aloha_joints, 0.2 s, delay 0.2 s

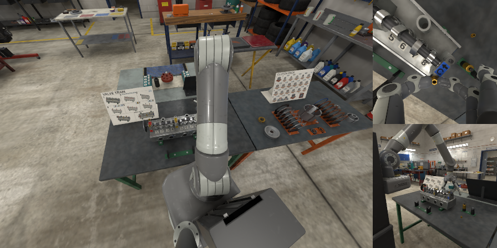R joints 22 36 -9 112 1 37 20, 495 -249 187, 0 0 -100, 38 -93 0, 9, tips 0 -18 157, 30 100 174, 0 14 160, -30 99 174. Torso joints 901. Base. Head -26 55. Camera 5 125 960, 52 -25 -82, -44 -90 0
[0.387, 0.635, -0.161, 1.956, 0.013, 0.654, 0.343, 0.06, 0.000, -0.018, 0.157, 0.030, 0.100, 0.174, 0.000, 0.014, 0.160, -0.030, 0.099, 0.174, 0.901, 0.000, 0.000, 0.000, -0.458, 0.957]

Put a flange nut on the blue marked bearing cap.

[0.383, 0.635, -0.164, 1.956, 0.015, 0.653, 0.354, 0.08, 0.000, -0.021, 0.157, 0.030, 0.100, 0.174, 0.000, 0.017, 0.160, -0.030, 0.099, 0.174, 0.901, 0.000, 0.000, 0.000, -0.457, 0.958]
